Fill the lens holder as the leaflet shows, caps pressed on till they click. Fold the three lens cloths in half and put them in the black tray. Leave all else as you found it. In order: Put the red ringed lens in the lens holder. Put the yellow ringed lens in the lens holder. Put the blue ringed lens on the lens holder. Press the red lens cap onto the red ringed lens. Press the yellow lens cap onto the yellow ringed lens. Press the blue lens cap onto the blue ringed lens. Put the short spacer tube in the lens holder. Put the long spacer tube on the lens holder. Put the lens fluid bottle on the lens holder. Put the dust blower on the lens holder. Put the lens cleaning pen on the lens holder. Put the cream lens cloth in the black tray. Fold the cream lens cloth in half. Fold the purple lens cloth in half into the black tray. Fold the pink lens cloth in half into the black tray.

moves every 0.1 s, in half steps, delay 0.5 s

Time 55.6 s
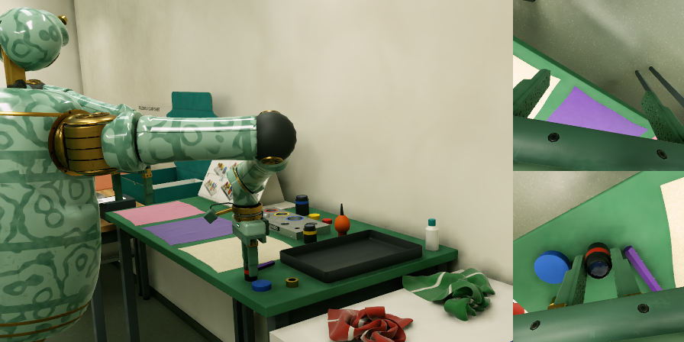C511 R491623577500600500469500595029e505537513 L413592640500600500421500561110e346518663

R500458500
R497440501500502500500
R497432501498506499500
R497438507498518499500
R492450514500530500500
R485458524500534500500
R481462535500534500500
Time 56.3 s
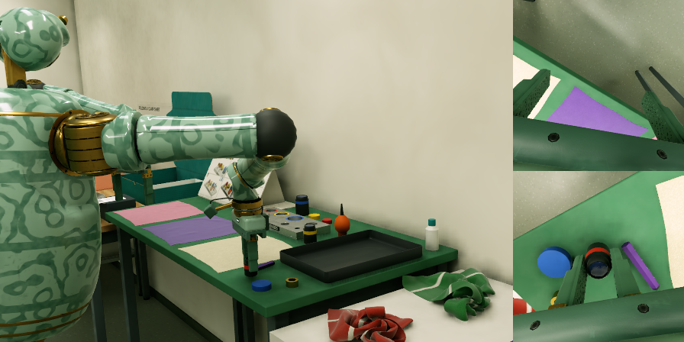C511 R491617577500600501469499595029e505534511 L413592640500600500421500561110e346518663

R475468548500536500500
R469470557500536500500
R464474565500534500500
R460480574500534500500
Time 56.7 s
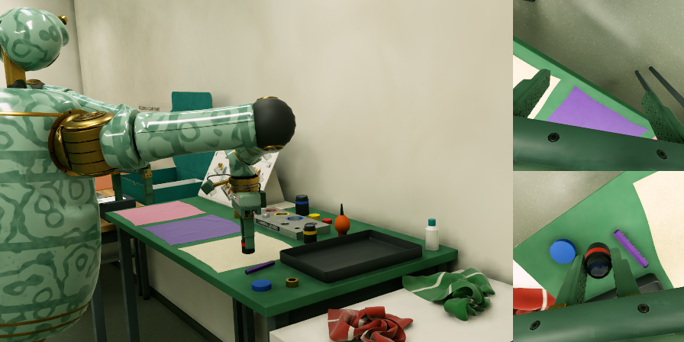C511 R490604580500600500485500599029e505530512 L413592640500600500421500561110e346518663

R456486579500534500500
R457488580502530501500
R465492563502524501500
R475498544502516501500 L499498497
